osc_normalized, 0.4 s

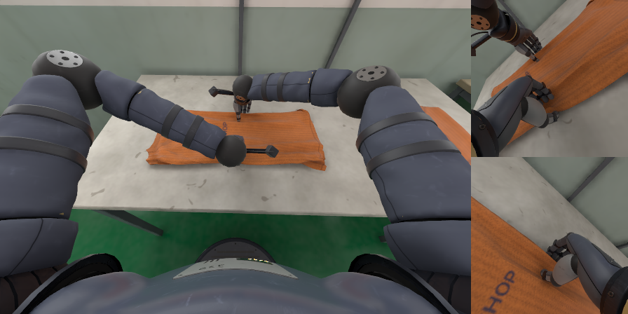R 685 -13 17, -2 0 -100, 100 -2 -2, 28, tips 14 24 124, 21 65 125, 4 67 125, -13 66 122, -28 67 109. L 453 -8 17, 5 -1 -100, -100 2 -5, 28, tips 15 -25 125, 21 -68 126, 4 -69 125, -13 -65 122, -28 -68 109. Base. Head 0 55. Camera 121 0 494, 57 0 -82, 0 -100 0

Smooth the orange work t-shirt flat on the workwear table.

[-0.033, -0.005, 0.001, 0.000, 0.000, 0.000, 0.68, 0.001, 0.033, 0.005, 0.000, -0.038, 0.002, 0.000, -0.036, 0.002, 0.000, -0.037, 0.001, 0.005, -0.040, 0.000, 0.031, 0.001, 0.003, 0.000, 0.000, 0.000, 0.74, 0.000, -0.033, 0.001, 0.001, 0.037, -0.004, 0.000, 0.031, 0.001, 0.000, 0.039, 0.000, -0.001, 0.046, 0.000, 0.000, 0.000, 0.000, 0.000, 0.000]
